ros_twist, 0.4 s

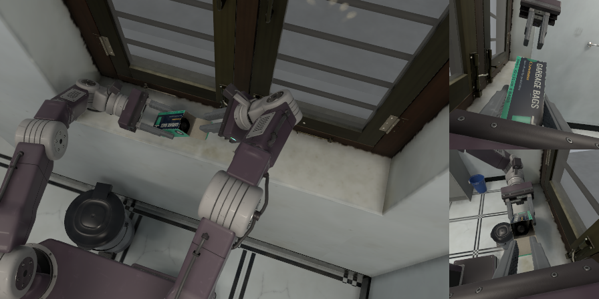R 548 -77 189, 7 68 -73, 99 2 11, 24. L 557 31 96, 2 -98 -18, -99 0 -11, 56. Camera 113 -265 1073, 39 13 -91, 31 -95 0

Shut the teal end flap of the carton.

right_twist: {linear: {x: 0.002, y: -0.031, z: -0.030}, angular: {x: 0.07, y: -0.44, z: 0.47}}
right_gripper: {position: 0.020}
left_twist: {linear: {x: 0.000, y: 0.000, z: -0.004}, angular: {x: 0.20, y: 0.00, z: 0.02}}
left_gripper: {position: 0.050}
